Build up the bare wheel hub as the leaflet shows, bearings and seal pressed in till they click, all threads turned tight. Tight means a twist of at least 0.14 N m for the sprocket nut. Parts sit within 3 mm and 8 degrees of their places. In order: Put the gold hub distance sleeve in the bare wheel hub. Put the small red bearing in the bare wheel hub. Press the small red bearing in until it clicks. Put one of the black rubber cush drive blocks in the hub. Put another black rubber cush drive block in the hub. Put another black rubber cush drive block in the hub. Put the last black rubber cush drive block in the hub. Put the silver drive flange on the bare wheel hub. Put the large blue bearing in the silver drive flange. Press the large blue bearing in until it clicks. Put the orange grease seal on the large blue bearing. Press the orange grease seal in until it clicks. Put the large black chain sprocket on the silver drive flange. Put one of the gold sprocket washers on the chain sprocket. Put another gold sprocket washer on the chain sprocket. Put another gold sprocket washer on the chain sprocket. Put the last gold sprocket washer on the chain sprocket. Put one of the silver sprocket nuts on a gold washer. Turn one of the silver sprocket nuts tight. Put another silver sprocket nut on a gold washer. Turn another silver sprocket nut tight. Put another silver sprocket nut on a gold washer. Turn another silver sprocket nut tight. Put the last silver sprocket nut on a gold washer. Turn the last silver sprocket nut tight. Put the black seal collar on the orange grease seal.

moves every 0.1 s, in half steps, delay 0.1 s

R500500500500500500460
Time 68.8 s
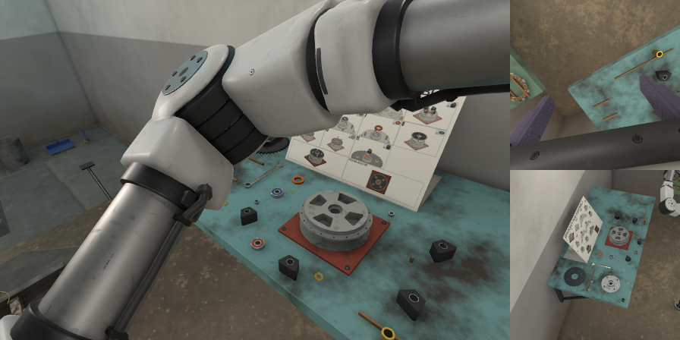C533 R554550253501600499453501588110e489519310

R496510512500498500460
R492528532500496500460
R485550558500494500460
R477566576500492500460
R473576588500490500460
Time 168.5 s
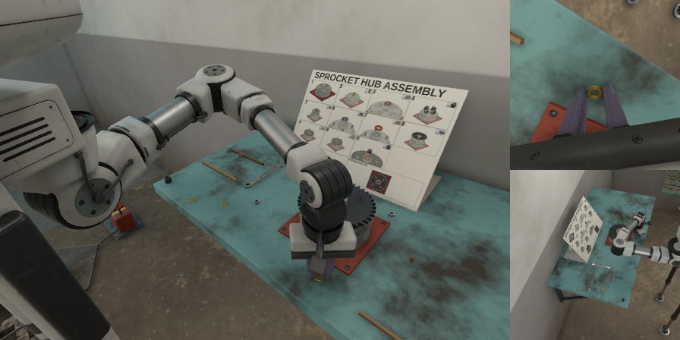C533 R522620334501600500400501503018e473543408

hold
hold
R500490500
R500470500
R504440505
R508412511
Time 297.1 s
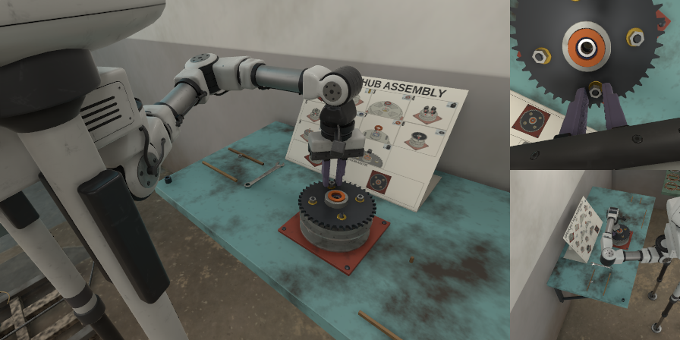C533 R538597381501600500402501478020e463539432

R498500499500384500500e496484498
R498500499500384500500e498494499
R498500499500386500500
R499498497500386500500
R501498498500384500500
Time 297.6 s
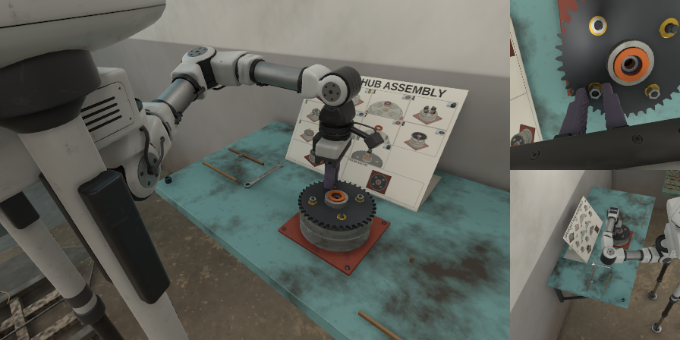C533 R537597381500600500466500406020e462535432

R501500498500384500500
R500500500500384500500
R500498500503386499500e499474493
R501500498502386501500
R503500499500386500500e501484494
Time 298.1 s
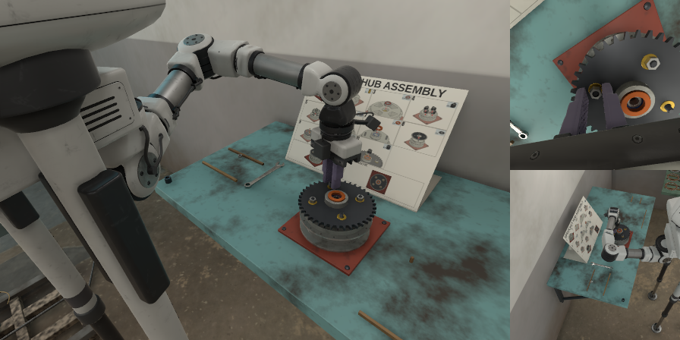C533 R537597380500600500561500421020e462528430

R502500501501384498500e498498499
R499498502501384498500e501512503
R500500500500384500500
R502500501500410500500
R500500500500452500500
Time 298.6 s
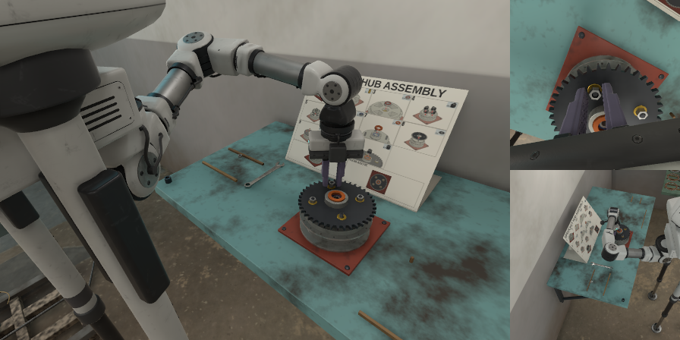C533 R538597380500600500600500505020e462526429

hold
hold
hold
R500500500500500500480
hold
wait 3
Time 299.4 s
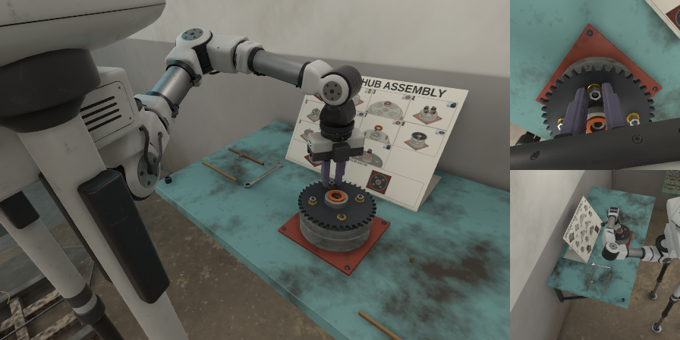C533 R537597380500600500599500511012e462526429

hold
R500500500500508500500
R500500500500544500500
R500500500500586500500e504530509
R500500500500610500500
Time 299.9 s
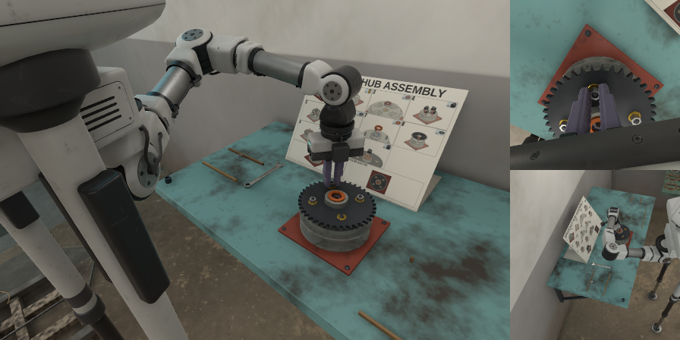C533 R537597380500600500600500492012e462529430

R500500500500614500500
R500500500500614500500
R500500500500614500500
R500500500499614502500e506532506
R500500500499614502500
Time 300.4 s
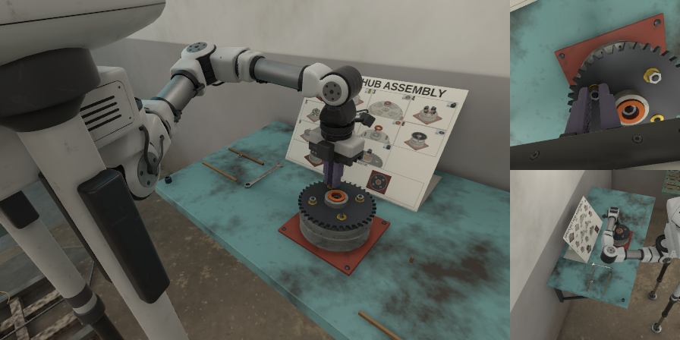C533 R538597380501600500547500412012e463536432

R500500500499614502500
R500500500500614500500
R500500500500614500500
R500500500500614500500
R500500500499614502500
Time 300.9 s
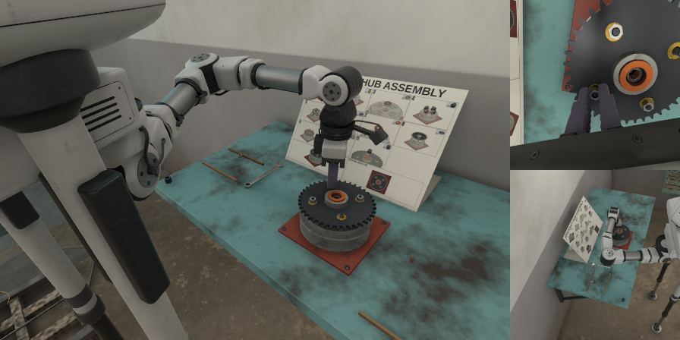C533 R538597380500600500451500413012e464542433

R500500500499614502500e505528503
R502500501500614500500
R502500501500614500500
R502500501500614500500
R502500501500614500500
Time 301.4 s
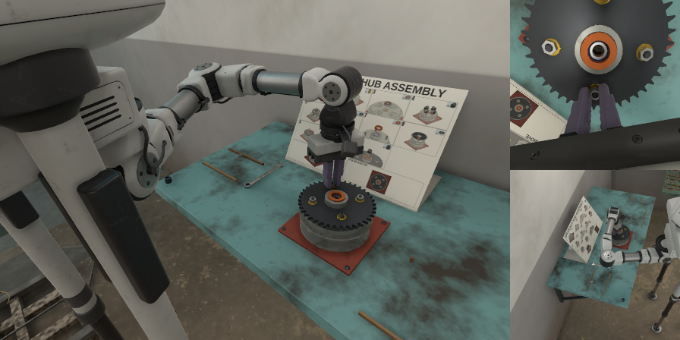C533 R537597380500600500400500493012e464548433

R502500501499614502500
R502500501499614502500
R502500501500614500500
R502500501500616500500e504522500
R504500502500616500500
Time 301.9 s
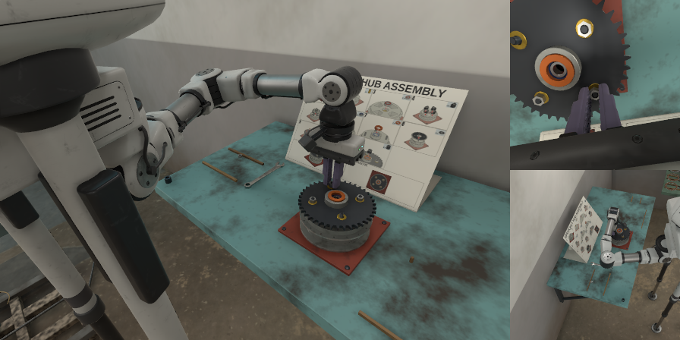C533 R537597380500600500440500580012e465552433

R504500502500614500500
R504500500500614500500
R504500500500606500500
R503500499500570500500
hold
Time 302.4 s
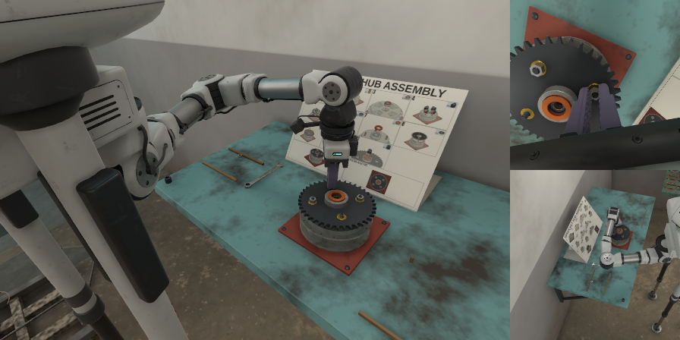C533 R537597380500600500532500595012e466554433

hold
hold
R503500499500500500510
R503500499498500499508
hold
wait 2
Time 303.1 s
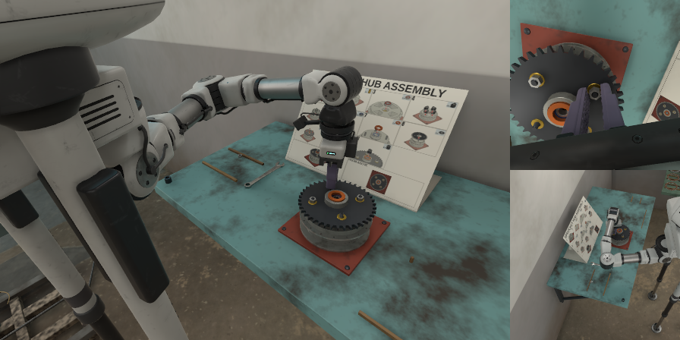C533 R537597380500600500537500593020e466555433

hold
R500500500500476500500
R500500500502432501500e496462500
R500500500502398501500
R500498500501386498500
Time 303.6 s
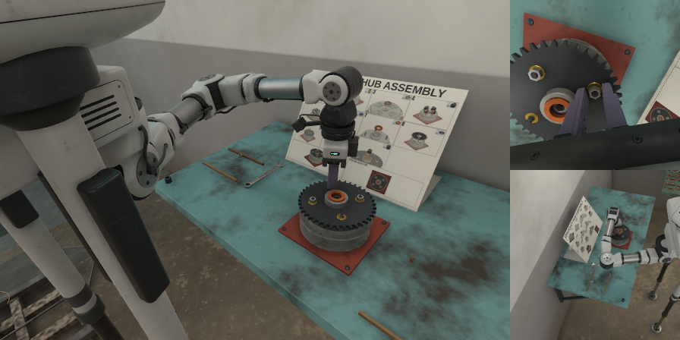C533 R538597380500600500508500600020e465549433

R500500500501386498500
R499500502500386500500
R500500500500384500500
R500500500500384500500
R500500500500386500500
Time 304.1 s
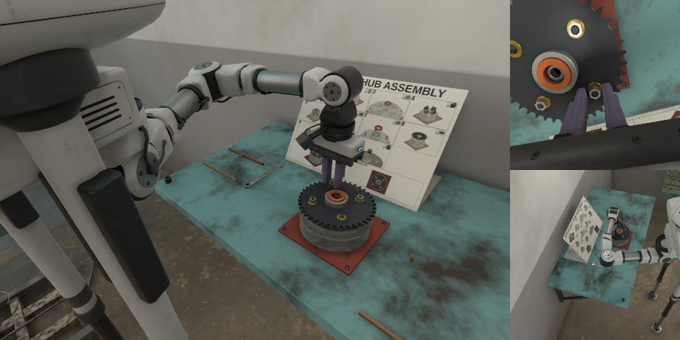C533 R538597380500600500420500560020e464544433

R500500500500386500500
R500500500501384498500
R500500500501384498500
R500500500501384498500
R500500500500386500500e496486498
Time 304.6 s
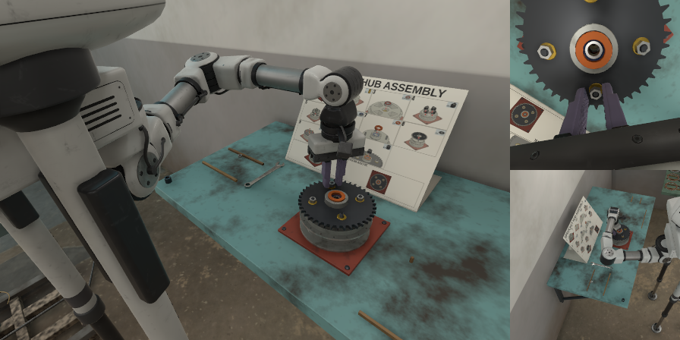C533 R538597380500600500406500465020e463538432

R500500500500386500500
R500500500500386500500
R499498502501384498500
R500500500501384498500e496476495
R500500500500384500500
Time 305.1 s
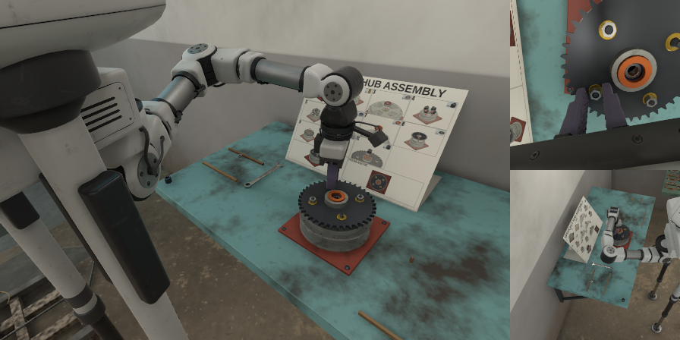C533 R538597380500600500480500402020e463533431

R500500500500386500500
R499500502500386500500
R500500500501386498500e497480494
R500500500501384498500e499492497
R500500500500384500500e503514504
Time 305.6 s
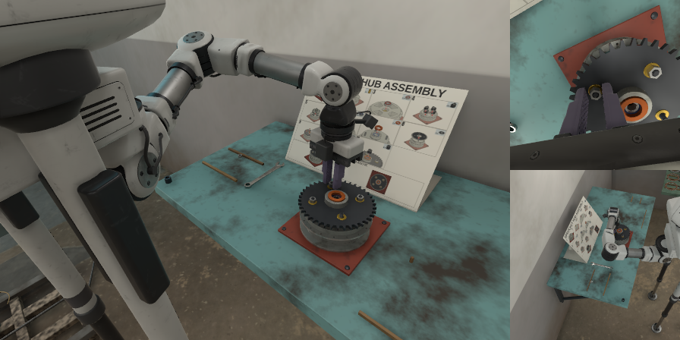C533 R538597380501600500572500430020e462527429

R500500500500384500500e501508503
R500500500500386500500
R500500500500410500500
R500500500500452500500
hold
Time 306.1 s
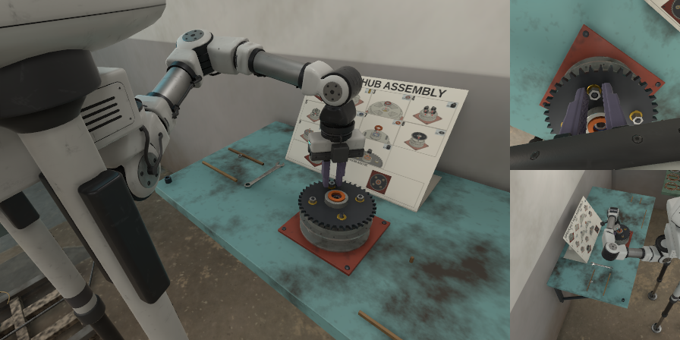C533 R538597380500600500599500513020e462526429

R500500500
R500500500500500500500
hold
R500500500
R500500500500500500480
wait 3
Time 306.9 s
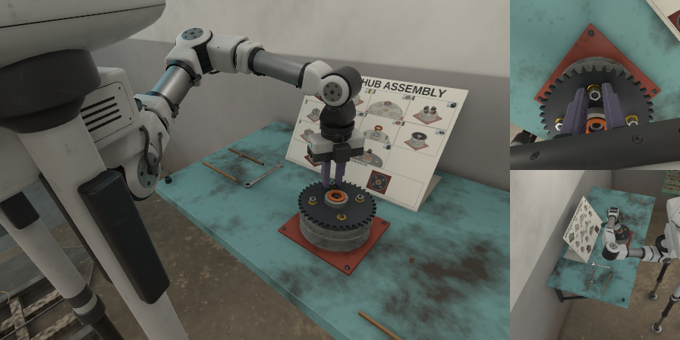C533 R537597380500600500599500515013e462526429

hold
hold
R500500500500508500500
R500500500500546500500
R500500500500586500500
R500500500500610500500
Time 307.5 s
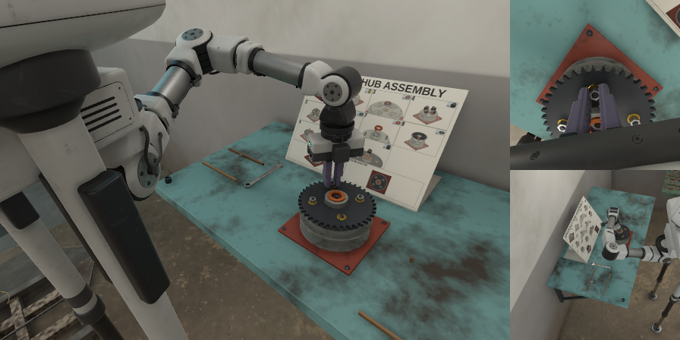C533 R537597380500600500600500495012e462528429

R500500500500614500500
R500500500500616500500e503538511
R500500500500616500500
R500500500500616500500
R500500500499614502500
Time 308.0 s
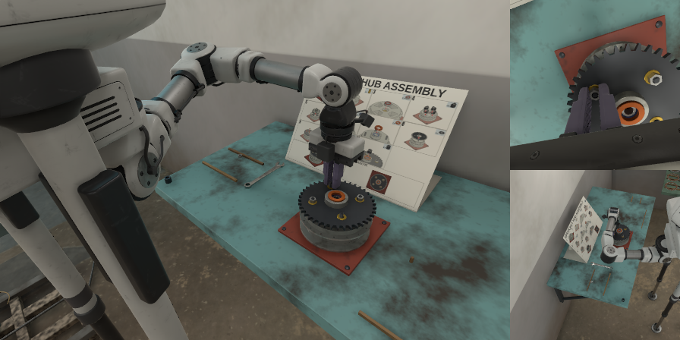C533 R538597380501600500549500413012e463536432

R500500500499614502500
R500500500500616500500
R500500500500616500500
R500500500500616500500
R500500500500614500500e503528504
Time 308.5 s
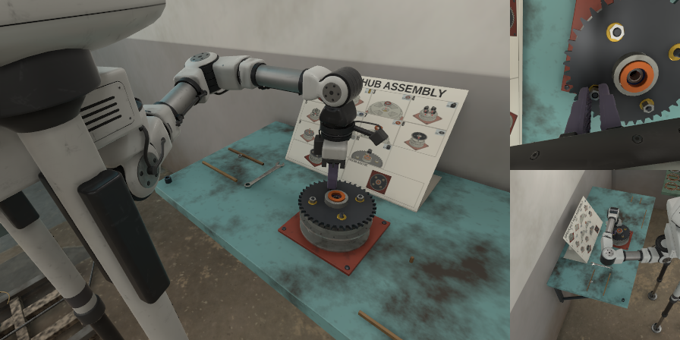C533 R538597380500600500453500412012e464542433

R500500500499614502500
R502500501499616502500
R502500501500616500500
R502500501500616500500
R502500501500616500500
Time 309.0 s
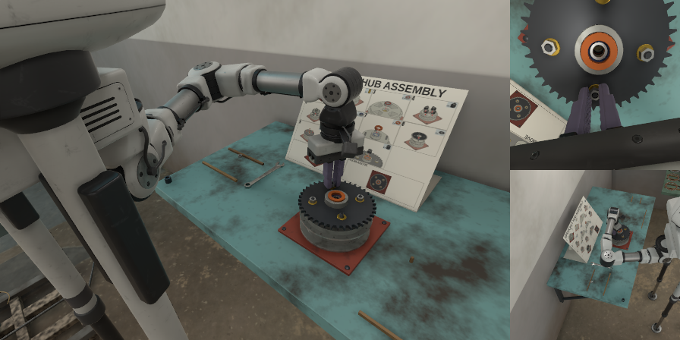C533 R537597380500600500400500493012e464547433

R502500501500616500500
R502500501499614502500
R502500501499614502500e504518500
R502500501500616500500
R504500502500616500500
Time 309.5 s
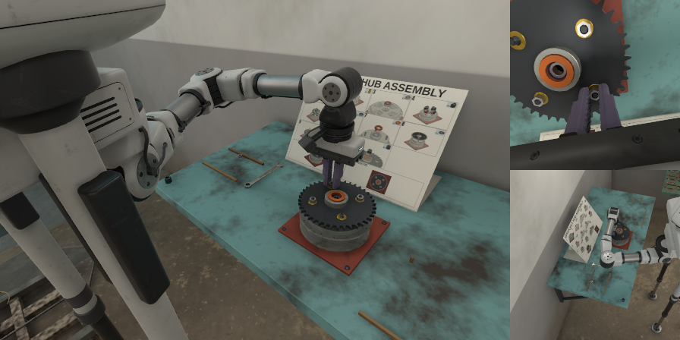C533 R537597380500600500441500581012e465551433

R504500502500616500500
R504500500500614500500
R503500499500608500500e502516501
R503500499500570500500
R503500499500530500500
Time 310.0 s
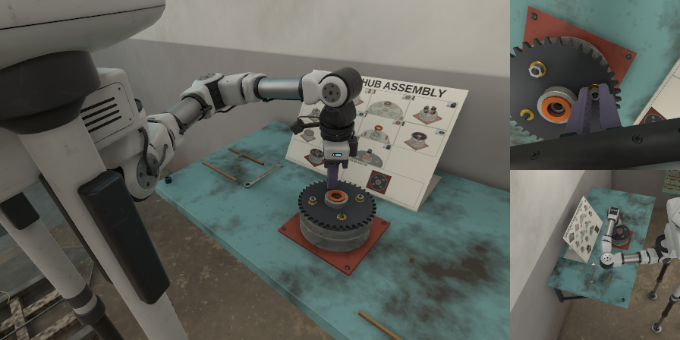C533 R537598380500600500533500594012e466555433

hold
hold
R503498499500498500510
R503498499500498500508
hold
hold
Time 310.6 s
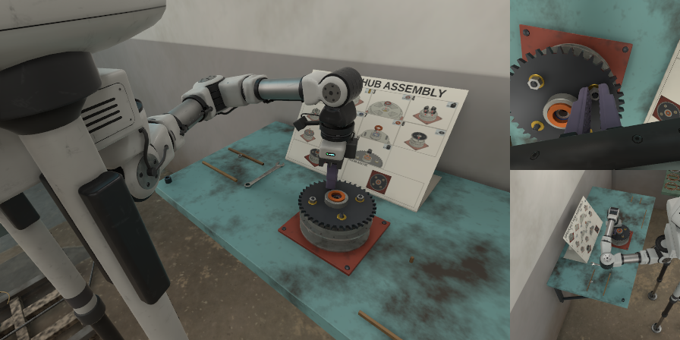C533 R537598380500600500538500592015e466555433

hold
hold
R500502500500492500500
R500502500500456500500
R500500500500414500500
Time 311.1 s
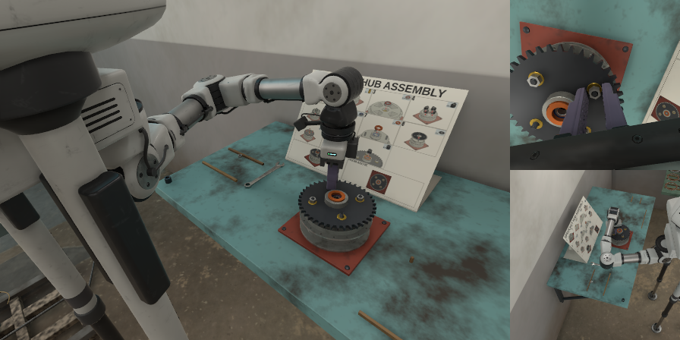C533 R538598380500600500528500596020e466554433

R500500500500390500500
R500500500500386500500
R500500500501384498500e497492501
R500500500501384498500
R500500500500384500500
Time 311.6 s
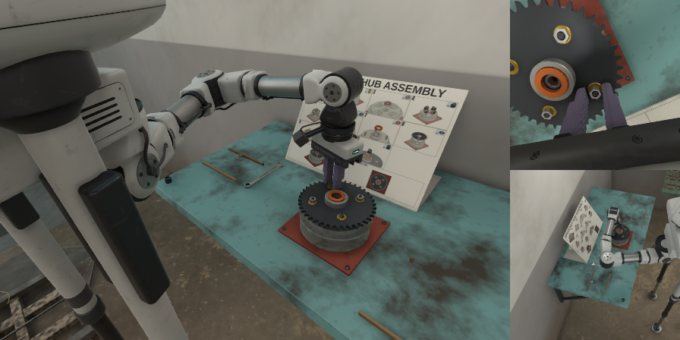C533 R538598380500600500428500569020e465551433

R500500500500386500500
R500500500500386500500
R500500500500386500500
R500500500500384500500
R500500500501384498500
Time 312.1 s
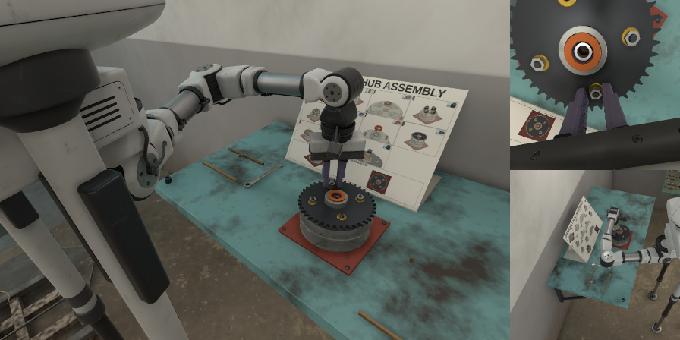C533 R538597380500600500401500486020e465546433

R500500500501384498500e496488500
R499500502500386500500
R500500500500386500500
R500500500500384500500
R500498500501384498500
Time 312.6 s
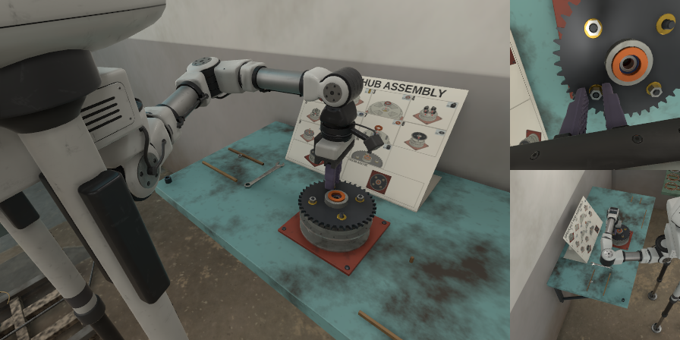C533 R538598380500600500459500409020e464542432

R500500500501386498500
R500500500500386500500
R500500500500384500500
R499500502500384500500e498478495
R500500500500386500500
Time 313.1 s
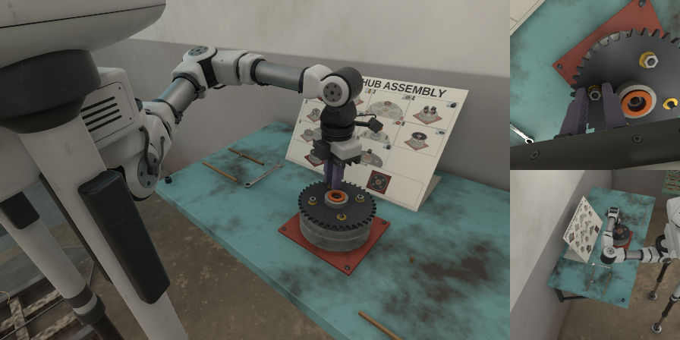C533 R538597380500600500555500417020e463535431

R500500500500386500500
R500500500500384500500
R499500502502384501500
R498500499500392500500e498474492
R500498500501430498500
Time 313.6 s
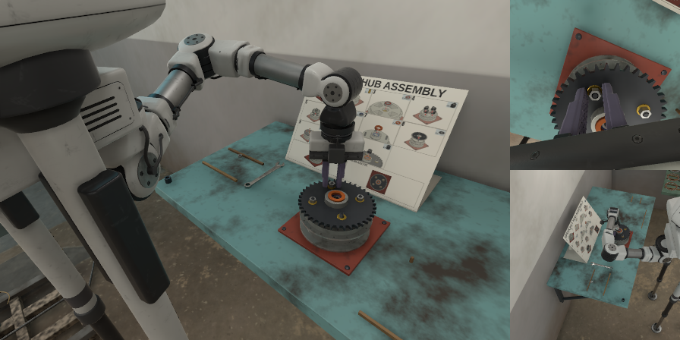C533 R538597380500600500600500501020e462528429

hold
R500500500500496500500
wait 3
R500500500500500500480
hold
hold
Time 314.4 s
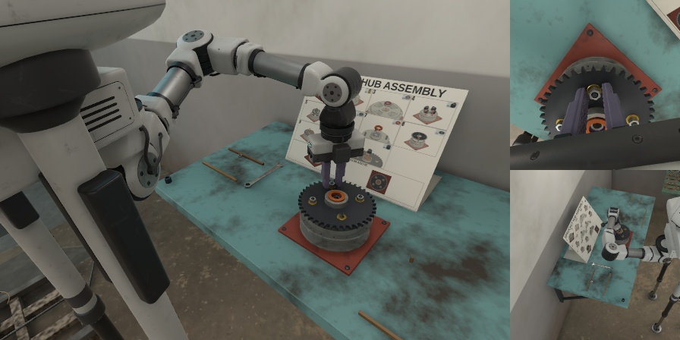C533 R538597380501600500599499513018e462527429

hold
R500500500500508500500
R500500500500544500500
R500500500500586500500
R502500501500610500500
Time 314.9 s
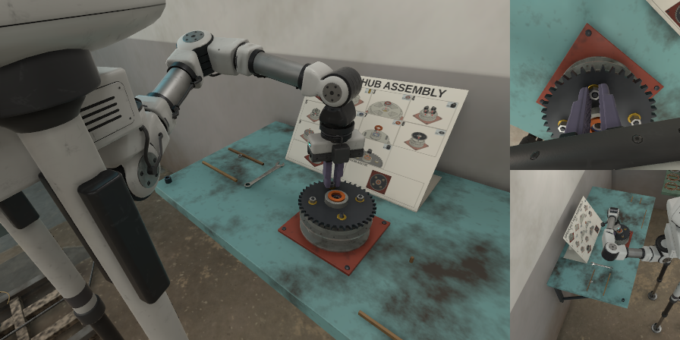C533 R537597380500600500599500484012e462529430

R502500501500614500500
R502500501500614500500
R500500500500616500500e505534507
R500500500500616500500
R500500500500616500500
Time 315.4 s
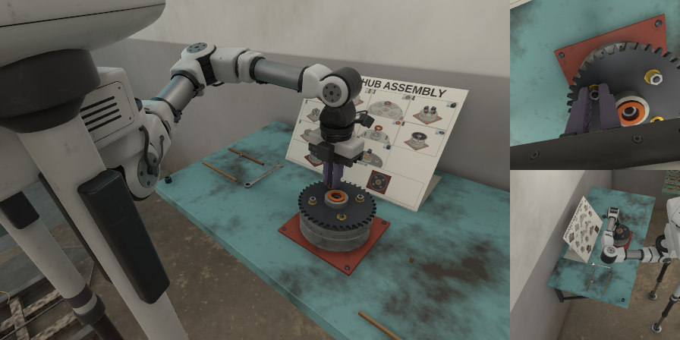C533 R537598380500600500548500412012e463537432

R500500500500616500500
R502500501499616502500
R502500501499614502500
R502500501500614500500
R502500501500616500500e503528504
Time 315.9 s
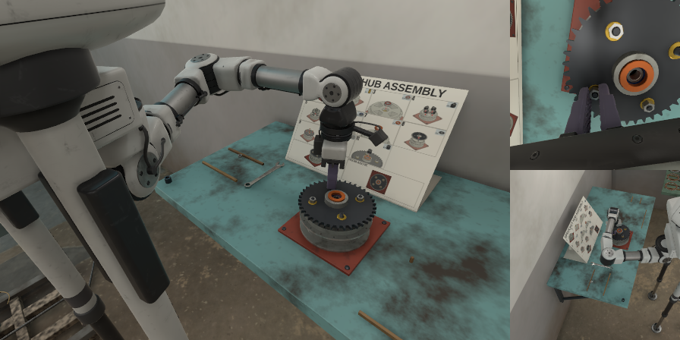C533 R537598380500600500452500412012e464542433

R502500501500616500500
R502500501500616500500
R502500501500614500500
R502500501500614500500
R502500501500616500500
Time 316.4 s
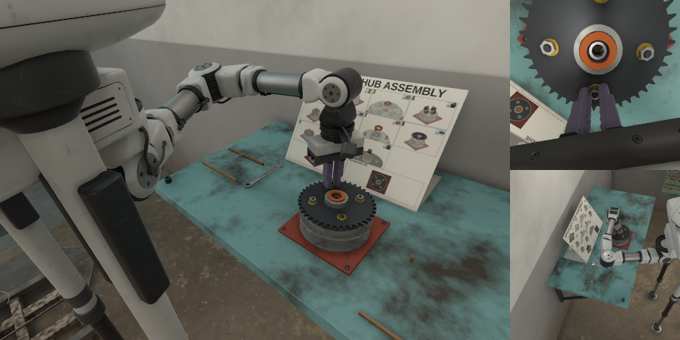C533 R537598380500600500400500494012e464548433

R502500501499616502500
R502500501499616502500
R502500501500614500500e504522500
R502500501500616500500
R502500501500616500500
